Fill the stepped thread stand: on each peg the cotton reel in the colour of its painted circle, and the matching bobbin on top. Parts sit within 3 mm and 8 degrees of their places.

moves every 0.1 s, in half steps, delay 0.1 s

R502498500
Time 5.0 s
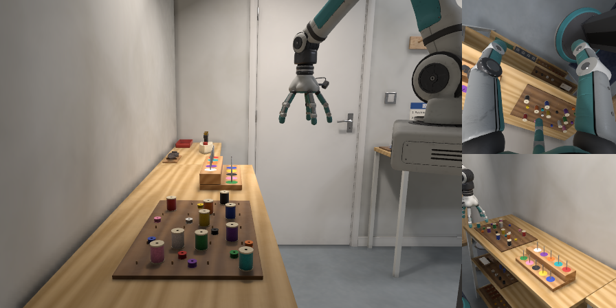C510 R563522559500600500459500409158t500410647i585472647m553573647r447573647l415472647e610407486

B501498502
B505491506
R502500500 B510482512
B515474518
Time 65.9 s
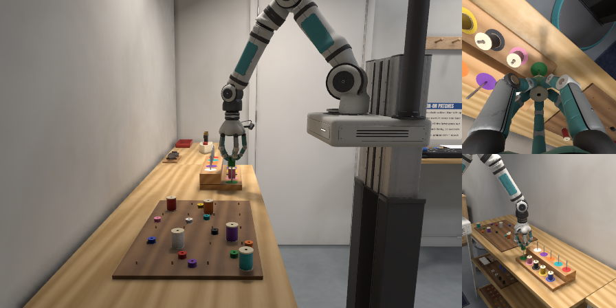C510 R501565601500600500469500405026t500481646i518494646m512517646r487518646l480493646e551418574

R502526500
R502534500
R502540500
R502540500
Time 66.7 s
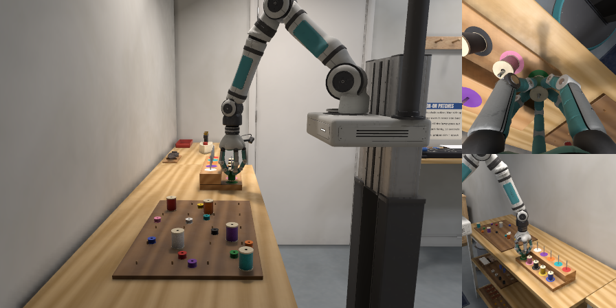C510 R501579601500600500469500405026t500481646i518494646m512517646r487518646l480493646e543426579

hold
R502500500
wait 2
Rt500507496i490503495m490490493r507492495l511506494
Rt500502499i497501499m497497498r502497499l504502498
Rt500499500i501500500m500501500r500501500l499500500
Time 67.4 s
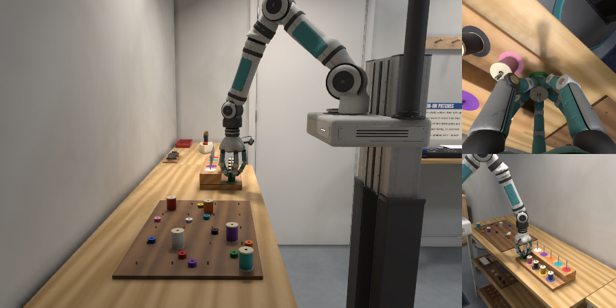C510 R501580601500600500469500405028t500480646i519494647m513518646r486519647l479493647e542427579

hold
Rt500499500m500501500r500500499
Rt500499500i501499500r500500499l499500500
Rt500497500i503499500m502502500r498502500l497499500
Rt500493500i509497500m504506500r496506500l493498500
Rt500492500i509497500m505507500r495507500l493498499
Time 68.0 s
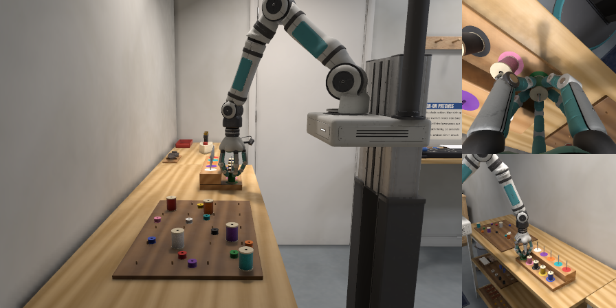C510 R501580601500600500469500405032t500477646i521493647m514520646r485521646l477492647e542427579

Rt500493500m503505500r497504500l495498500
Rr499501500
hold
R502496500r499500501
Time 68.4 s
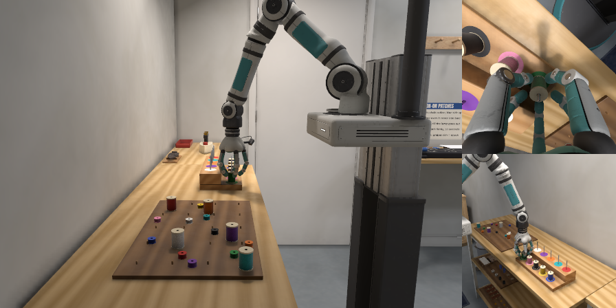C510 R501580601500600500469500405046t500469646i529491647m518525646r482525646l471490647e542427579

R502480500
R500460496
R492440482
R479432467r501500500
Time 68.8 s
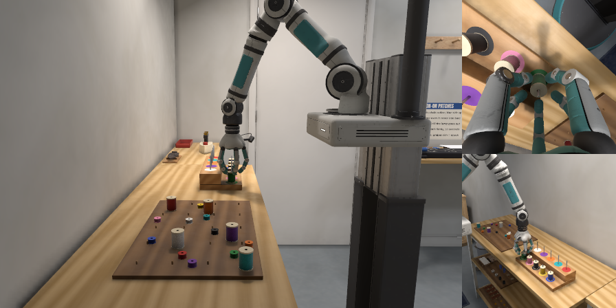C510 R501574600500600500469500405046t500469646i529491647m518525646r481525647l471490647e547422575

R461448441
R446474419
R442496411
R442510409
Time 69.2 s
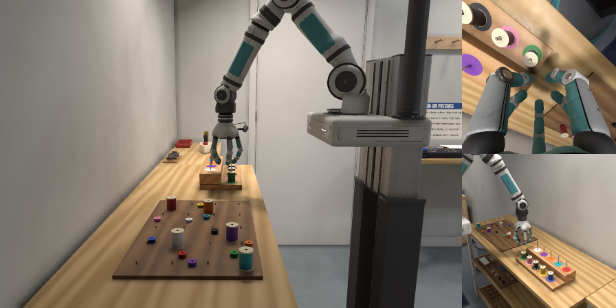C510 R491565586500600501469501405046t500469646i529491647m518525646r482525647l471490647e546420565

R442514409
R442514411
R442514411
R442514411
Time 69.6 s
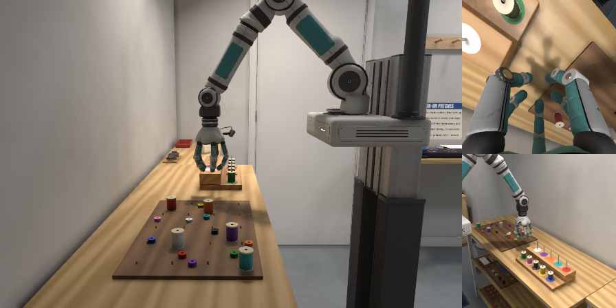C510 R478568565501600501469501405046t500469646i529491647m518525646r482525647l471490647e537425556

R442514411
R442514411
R442514411
R442512413
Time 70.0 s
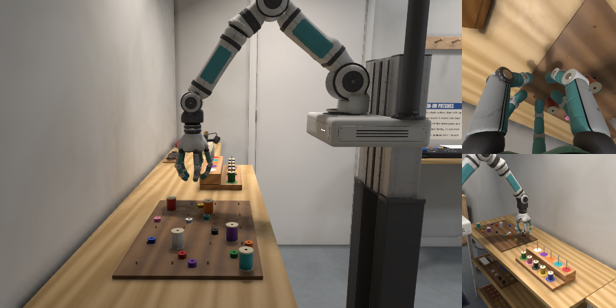C510 R464572545501600501469501405046t500469646i529491647m518525646r482525647l471490647e529433546

R448512423
R456514437
R471516457
R485514476
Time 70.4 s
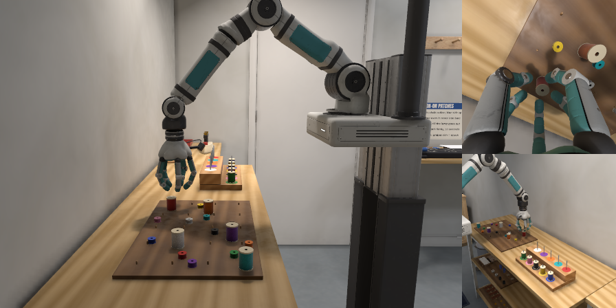C510 R453575528500600501469501405046t500469646i529491647m518525646r482525647l471490647e524441538

R496508492
hold
hold
hold
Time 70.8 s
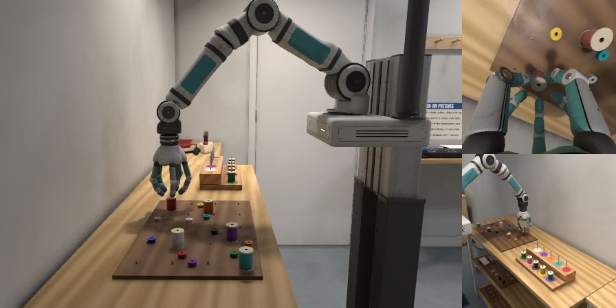C510 R452577526500600500469500405046t500469646i529491647m518525646r482525647l471490647e523442538

hold
hold
R502498504
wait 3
R502516502t500502501i496501500m499497501r502496500l504502500
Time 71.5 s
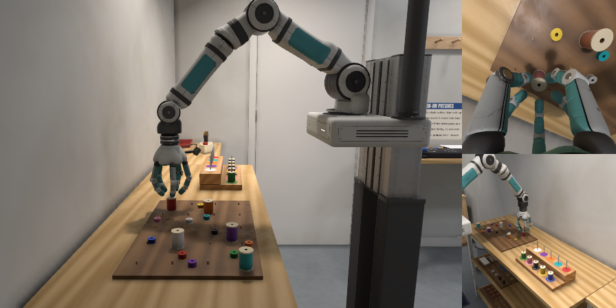C510 R452577526500600500469500405046t500469646i529491647m518525646r482525647l471490647e523442538

R502532504t500504501i495501500m498496501r503495500l505502500
R502530504t500504500i495501500m497496500r503495500l505502500
R502518502t500506500i494502500m496495500r504495500l505502500
R502508502t500506500i495502500m496495500r504495500l505502500
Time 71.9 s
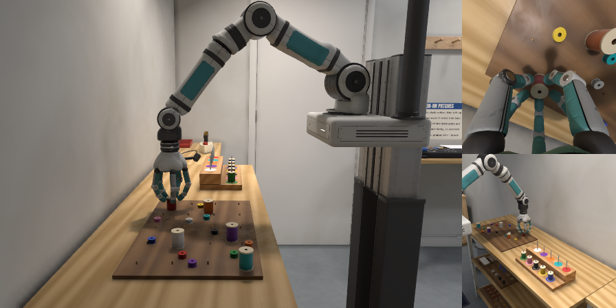C510 R452583526500600500469500405036t500474647i524492647m515521647r485520647l476492647e521446538

Rt500505500i494502500m496495500r504495500l505502500
Rt500506499i494502499m496495499r504495499l506502499
R502494502t500506500i499500499m499498499r501499499l501500499
R502482504t500503498i495502497m497495497r503495497l505502497
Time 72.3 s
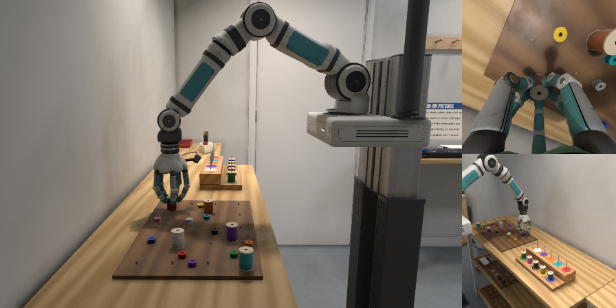C510 R452583527500600500469500405027t500479647i521493648m513518648r487517648l479493648e521446538

R504468514t500506496i489504494m493490494r507490494l511504494
R511464542t500509494i484505492m489485491r511485491l516505492
R516466572500502500500t500510495i483505492r511485491l517506492
R518470592l516506492
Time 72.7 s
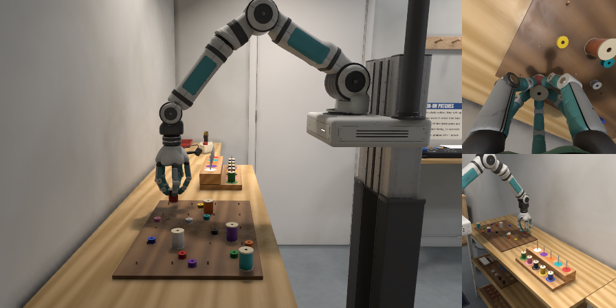C510 R454577535500600500468500405025t500480646i520494647m513517647r488516647l480493647e524440542

R520474600500502500500t500510495
R520474600500502500500i484505491r510487491
R520474600500502500500m489487491
R520474600500502500500
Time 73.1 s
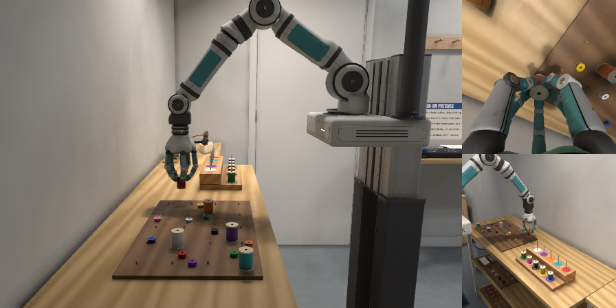C510 R457571557500600500467500406025t500480646i520494647m513517647r488516647l480493647e528434554

R520474600500504500500
R520474600
R520474600502502500500
R520474600502502498500
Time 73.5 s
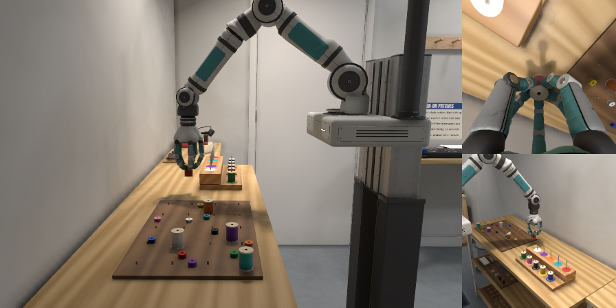C510 R461566579500600500465500406025t500480646i520494647m513517647r488516647l480493647e532431564

R520474600500504498500
R518474600
R520474598502502500500
R520474598502502500500
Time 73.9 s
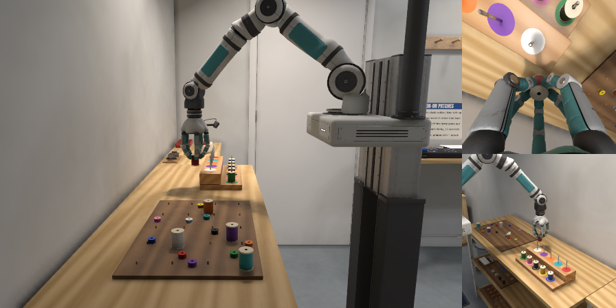C510 R465560602500600500463500407025t500480646i520494647m513517647r488516647l480493647e536430574

R520474598500504500500
R520474600m488488491l515507491
R520474600502502500500
R520474598502502500500
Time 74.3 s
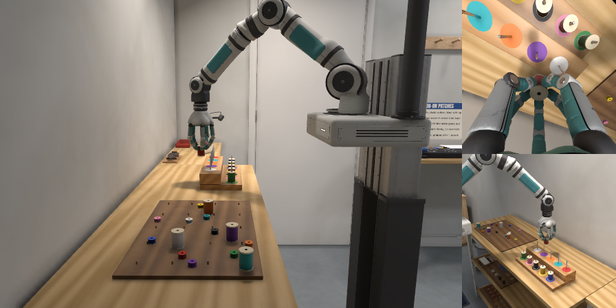C510 R469555624500600500461500408025t500480646i519494647m512517647r488516647l480493647e540431583

R520474596
R520474598500504500500
R520476598
R520474598502502500500
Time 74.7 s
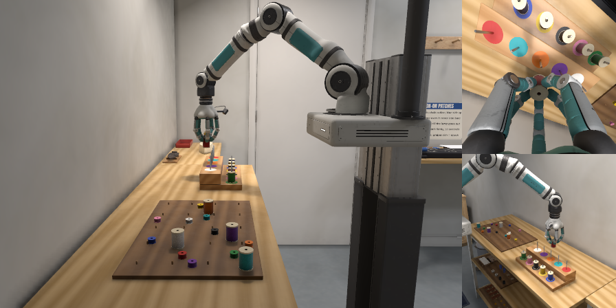C510 R473549646500600499459499409025t500480646i519494647m512517647r488516647l480493647e542435592

R520474596502502500500
R520476596
R520482594500502500500
R516502582
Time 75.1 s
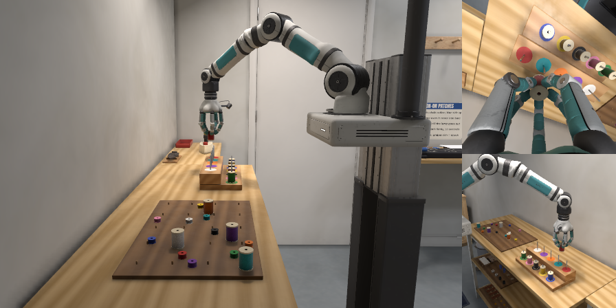C510 R477545668500600499457500410025t500480646i519494647m512517647r488516647l480493647e544442602

R514522562502502502500
R509530534
R504526510
R502516498i484504492r511487491l515508492
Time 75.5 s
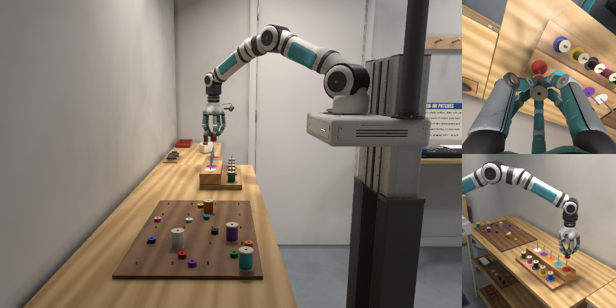C510 R479551677500600500457500410025t500480646i519494647m512517647r488516647l480493647e543450608

R502504498
hold
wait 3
R502496496
R502496494
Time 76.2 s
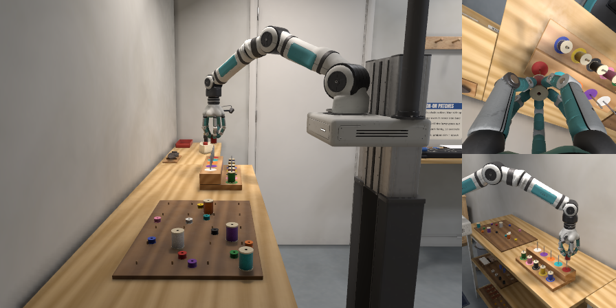C510 R479552677500600500457500410025t500480646i519494647m512517647r488516647l480494647e543450608

R502496494
hold
hold
R502504498
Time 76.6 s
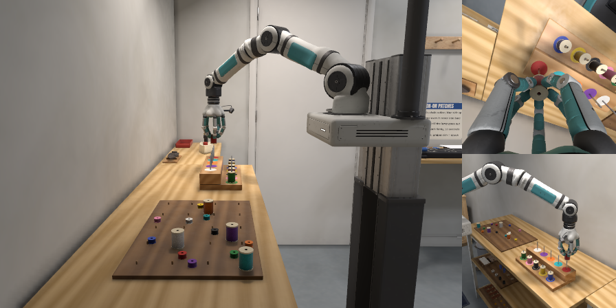C510 R479551677500600500457500410025t500480646i519494647m512517647r488516647l480494647e543450608

R504512498
R504516498
R502516498
R502524498
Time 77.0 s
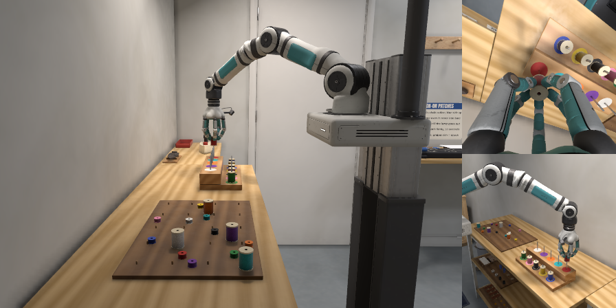C510 R479555677500600500457500410025t500480646i519494647m512517647r488516647l480494647e542451608

R502534498
R502538498
R502538498i484503492m488489492l515508491
R502532498
